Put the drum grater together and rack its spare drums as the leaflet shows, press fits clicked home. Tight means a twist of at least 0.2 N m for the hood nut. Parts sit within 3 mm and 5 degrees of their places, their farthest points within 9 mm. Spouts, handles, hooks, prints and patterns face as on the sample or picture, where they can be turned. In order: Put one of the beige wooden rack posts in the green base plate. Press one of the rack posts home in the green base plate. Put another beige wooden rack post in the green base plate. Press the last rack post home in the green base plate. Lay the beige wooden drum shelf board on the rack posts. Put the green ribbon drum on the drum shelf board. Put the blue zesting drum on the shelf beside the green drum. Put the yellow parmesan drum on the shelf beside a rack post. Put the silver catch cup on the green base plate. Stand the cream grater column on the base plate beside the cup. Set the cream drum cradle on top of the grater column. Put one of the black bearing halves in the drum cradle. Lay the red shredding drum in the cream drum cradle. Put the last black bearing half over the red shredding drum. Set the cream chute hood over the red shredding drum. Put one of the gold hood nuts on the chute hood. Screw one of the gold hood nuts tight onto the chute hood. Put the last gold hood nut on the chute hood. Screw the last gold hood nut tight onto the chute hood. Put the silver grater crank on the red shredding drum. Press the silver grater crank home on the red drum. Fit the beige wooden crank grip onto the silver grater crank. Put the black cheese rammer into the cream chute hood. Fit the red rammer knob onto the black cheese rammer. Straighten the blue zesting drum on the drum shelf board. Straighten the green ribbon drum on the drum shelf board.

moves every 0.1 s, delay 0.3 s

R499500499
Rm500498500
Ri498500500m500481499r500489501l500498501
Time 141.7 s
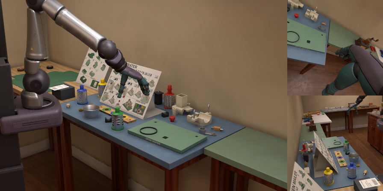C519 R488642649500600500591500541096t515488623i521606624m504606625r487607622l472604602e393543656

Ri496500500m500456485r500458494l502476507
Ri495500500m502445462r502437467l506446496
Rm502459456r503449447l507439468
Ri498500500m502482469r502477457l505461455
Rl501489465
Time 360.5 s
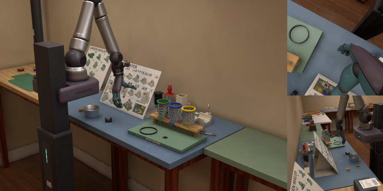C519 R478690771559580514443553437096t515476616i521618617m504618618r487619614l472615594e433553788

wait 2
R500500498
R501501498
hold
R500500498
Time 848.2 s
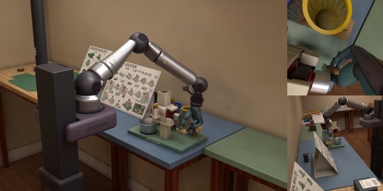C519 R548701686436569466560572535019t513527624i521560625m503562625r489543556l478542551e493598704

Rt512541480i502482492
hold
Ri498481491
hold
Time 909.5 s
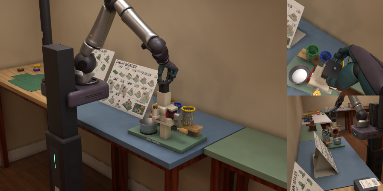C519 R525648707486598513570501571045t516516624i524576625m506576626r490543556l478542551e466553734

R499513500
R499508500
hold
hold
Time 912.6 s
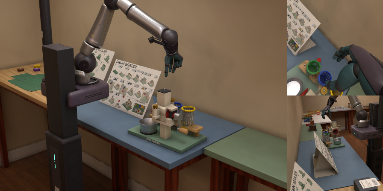C519 R533640734488599507535498593063t515508624i524585625m506586626r490540566l478539560e464552741

R504552528500477497500
R504555527500476497500
R504556527500476496500
R504556527500476496500
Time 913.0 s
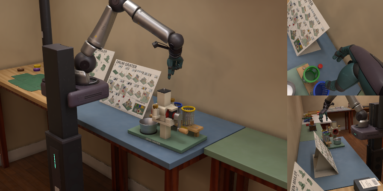C519 R535651745490599505512496599063t515508624i524585625m506586626r490540566l478539560e473557744

R503556528500476496500
R503555528500476496500e532534515
R503555528500476496500
R503555527500477496500
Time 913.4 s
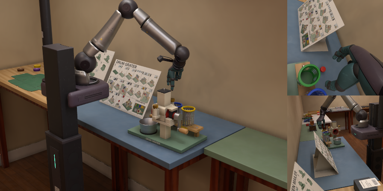C519 R537670754493600502485497599063t515508624i524585625m506586626r490540566l478539560e484567747

R504555527500477496500
R503554526500478497500
R503550523500480497500
R502544519500484497500e518536515
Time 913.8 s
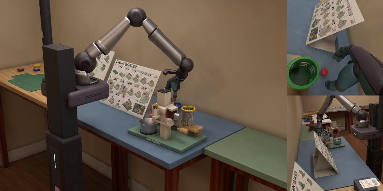C519 R539688763496600501459498591063t515508624i524585625m506586626r490540566l478539560e494579752

R501534512500489498500e513528512
R500523506
R499513502
hold
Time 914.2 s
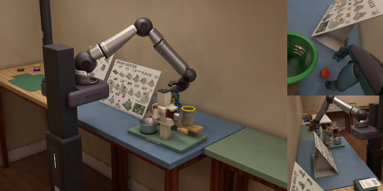C519 R541705770499600500440499580063t515508624i524585625m506586626r490540566l478539560e501591756

hold
hold
hold
R499501500t500505500i500495500m500495500
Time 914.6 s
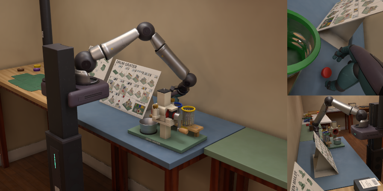C519 R541709771500600500437500578063t515508624i524585625m506586626r490540566l478539560e502593757

R500503500
R500505499t500501500i499500500m500499500
R500506499t500506500i500497500m500497499r500500499l501500499
R500507499t500501500i500499500m500498499r500500501l501500500
R500507499t500510499i500494500m500494499r500500499l500501499
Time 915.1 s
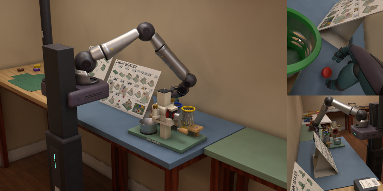C519 R541710771500600500437500578055t515512624i524581625m506582626r490540566l478539560e502594757

R500507499t500499500i500500499m500500501r500500501l500500501
R500506499i500501500m500501501
R499507500m500502500
R499507500
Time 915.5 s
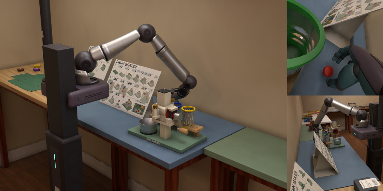C519 R541713771500600500437500578045t515518624i523578625m506578625r490540566l479539559e503596757

R499507500
R499506500
R499506500500499499500
R499507500
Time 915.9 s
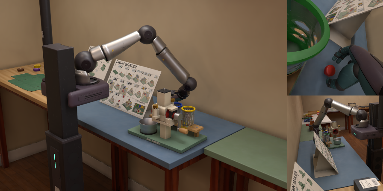C519 R541715771500600500437500578052t515514625i524581625m506580625r490540567l479539560e504598756

R499507499
R499507499
R499506499
R499504500
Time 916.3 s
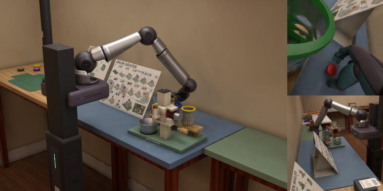C519 R541718771500600500437500577052t515514625i524581626m506580625r490540567l479539560e505599756

hold
hold
hold
Rt500506500i500495500m500495500
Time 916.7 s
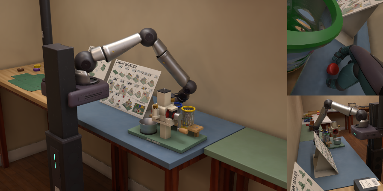C519 R541720771500600500437500577052t515514625i524581626m506580625r490540567l479539560e505601756

hold
Ri500495500m500495500
Rt500504500i500495500m500495500
Rt500504500i500495500m500495500
Rt500504500i500494500m500495500
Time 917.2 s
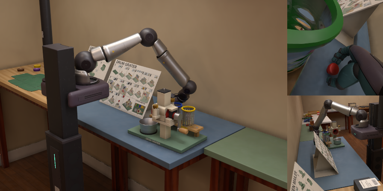C519 R541720771500600500437500577042t515519625i524576626m506575625r490540567l479539560e505601756

Rt500504500i500494500m500495500
Rt500505500i500494500m500495500
Rt500505500i500494500m500495500
Rt500501500i500498500m500499500
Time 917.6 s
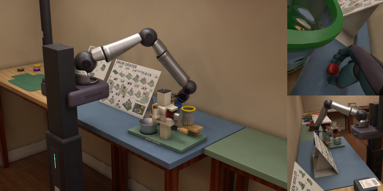C519 R541720771500600500437500577031t515523625i524569626m506569625r490540567l479539560e505601756

Rt501510498i499496499m500497499r500500498l500500498
Rt501519495i499492497m500494497r500500497l501500497
Rt502523493i499489496m499491496
Rr500500497l501501497
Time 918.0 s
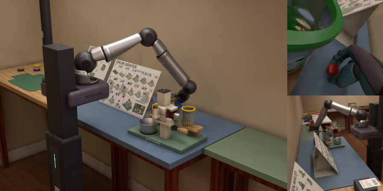C519 R541720771500600500437500577028t515524625i524566626m506567625r490540566l479539560e505601756

Rt502522493i498488496m499489496r500500497
Rr500500497l501500497
R499498500i498487497r500500497l500500498
R499495500
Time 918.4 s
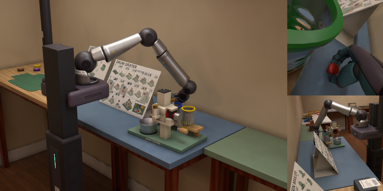C519 R541720771500600500437500577025t515526624i524566625m506566625r490540562l479540556e505601756

R499488500500501500500r500501497l500500498
R499477499500502500500
R500465499500503500500e489476502
R499453499500506500500r500501498l500501499e484467501
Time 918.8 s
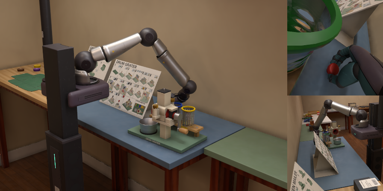C519 R541718771500600500437500578025t515526624i524566626m505566625r490540559l479540554e505600756

R499444500500508500500e480461500
R498438498500510500500e477457497
R498438494500511500500r499501499l500501499e475458495
R496441485500511500500e475460491
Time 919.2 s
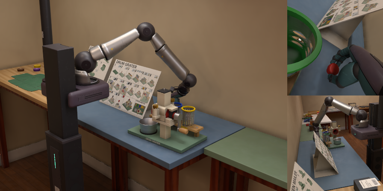C519 R541705771500600500441500581025t515526624i524566626m505566625r490541557l479540552e500590756

R493446475500512500500e475463487
R490452462500512500500e476466482
R487456453500512501500e477470479
R486459447500512501500e477473478
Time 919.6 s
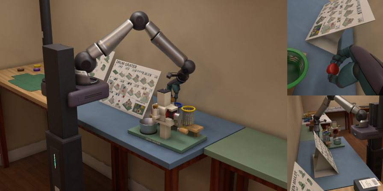C519 R541686767501600500452501588025t515526624i524566626m505566625r490542556l478541551e492576754

R486460446500512501500e478475478
R485461445500512500500e478478479
R485461445500512500500e478480480
R485461444500512500500e479482481
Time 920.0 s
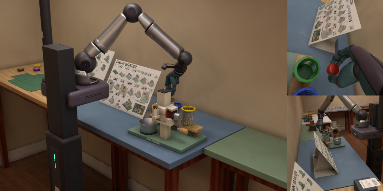C519 R537672751500600500464500593025t515526624i524566626m505566625r490542556l478541551e484566747

R485461445500512500500
R485461445500512500500i498487496m501491497r500501500l500501500
R485461445500512500500
R485461445500511500500
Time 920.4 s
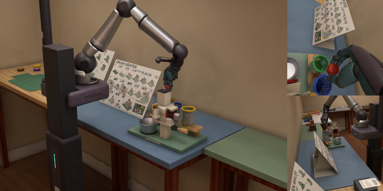C519 R532659733500600500478500597025t515526624i524566626m505566625r490542556l478541551e476560740

R486464448500511500500
R488472456500509501500
R491482467500507501500
R494495479500505501500
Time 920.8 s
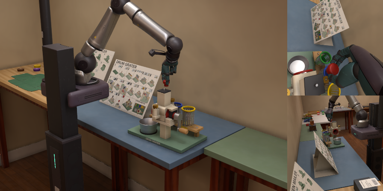C519 R528647716501600500491500600025t515526624i524566626m507566625r490543556l478542551e471556734

R496504489
R498508496
R499508499t503522494
hold
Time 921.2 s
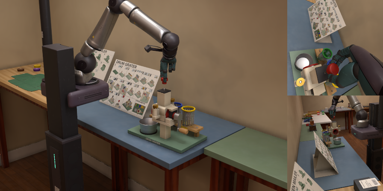C519 R525643707500600500498499600025t515526624i524566626m507566625r490543556l478542551e470556731

hold
hold
hold
R498500500500500499500
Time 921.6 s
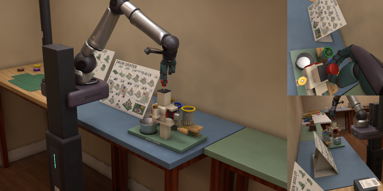C519 R525645706500600500498500600025t515526624i524566626m507566625r490543556l478542551e471556731

R498502501
R498504501501500499500
R499505501501499499500
R499506501502499499500t504522493
R499507501
R498507501501500499500
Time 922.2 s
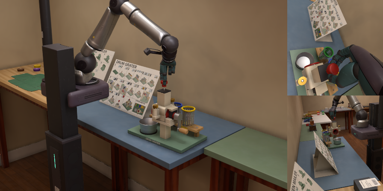C519 R525646707501600501498499600025t515526624i524566626m507566625r490543556l478542551e471556731

R498507501
R498507500
R499507500
R499507500e505504502
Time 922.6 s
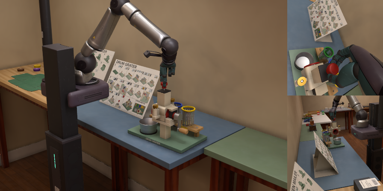C519 R525648707502600502497498600025t516526624i524566626m507566625r490543556l478542551e472557730

R499506500
hold
R499499500
R499499500
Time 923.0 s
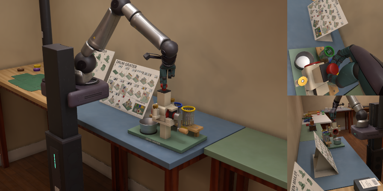C519 R525651707502600502497498600025t516526624i524566626m507566625r490543556l478542551e473558730

hold
hold
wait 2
Rt503531489i497482494m499486495
Rt506546477i496474489m498478490r500500501l501499501
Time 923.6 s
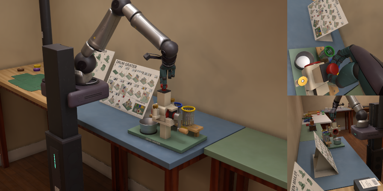C519 R525651707502600502497498600025t516526624i524566626m507566625r490543556l478542551e473558731

Rt507552470i495470486m498475487
Rt508553470i494469486m499475487r500500499l501500500
Rt508552469i493469485r500500499
R498502500
R498505500
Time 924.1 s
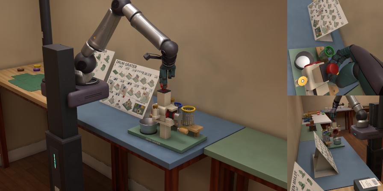C519 R525651707502600502497498600023t516527624i526565626m507564625r490543557l478541552e473558731

R499507500
R499509500
R499511500
R499512500t507552469i496470487m499475487
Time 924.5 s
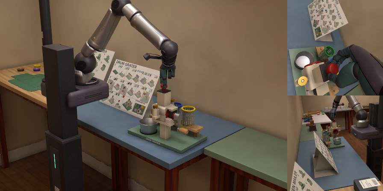C519 R525651707502600502497498600023t516527624i524566626m506564625r490543556l478542551e473558731

hold
hold
hold
R500513500
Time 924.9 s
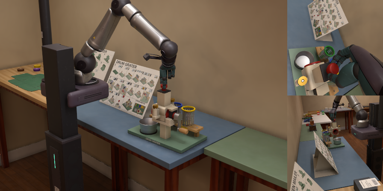C519 R525651707502600502497498600023t516527624i524566626m503564624r490543556l478542551e473558730

R500515500
R500517500
R500517500
R499517500
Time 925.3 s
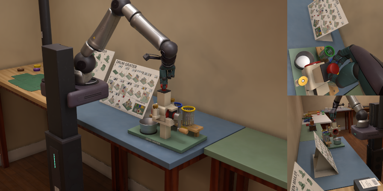C519 R525651707502600502497498600023t516527624i524566626m503563624r490543556l478542551e473558730

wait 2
R499509500500500500500
R499502500
R499500500
hold
